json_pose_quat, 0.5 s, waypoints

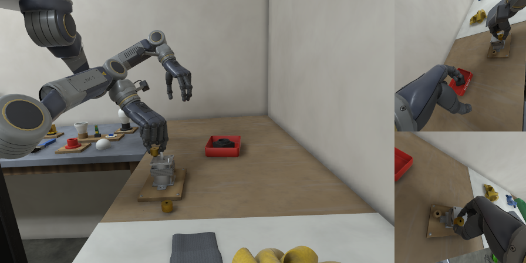R 360 213 99, 0 -1 -100, 98 -18 0, 9, tips 16 30 124, 16 63 125, 7 45 63, -10 43 56, -22 41 51. L 322 502 205, 0 0 -100, -88 48 0, 74, tips 15 -2 124, 24 -92 126, 6 -91 126, -10 -40 66, -21 -39 59. Base. Camera 692 -389 326, -31 91 -26, 95 30 -6
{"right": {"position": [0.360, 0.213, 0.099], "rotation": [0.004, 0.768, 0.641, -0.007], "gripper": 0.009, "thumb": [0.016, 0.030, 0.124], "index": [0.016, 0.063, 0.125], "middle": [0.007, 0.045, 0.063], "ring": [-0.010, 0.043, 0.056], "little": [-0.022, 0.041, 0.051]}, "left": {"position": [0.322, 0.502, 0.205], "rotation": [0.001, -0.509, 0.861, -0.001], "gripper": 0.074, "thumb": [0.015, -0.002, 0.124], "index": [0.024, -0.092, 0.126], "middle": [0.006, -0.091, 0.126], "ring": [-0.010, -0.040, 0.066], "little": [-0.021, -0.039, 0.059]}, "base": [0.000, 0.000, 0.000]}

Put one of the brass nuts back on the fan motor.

{"right": {"position": [0.360, 0.210, 0.098], "rotation": [-0.002, 0.448, 0.894, -0.004], "gripper": 0.016, "thumb": [0.016, 0.026, 0.124], "index": [0.016, 0.068, 0.125], "middle": [0.007, 0.045, 0.064], "little": [-0.021, 0.041, 0.051]}, "left": {"position": [0.322, 0.500, 0.206], "rotation": [0.004, -0.508, 0.861, -0.002], "gripper": 0.075, "middle": [0.006, -0.092, 0.126]}}
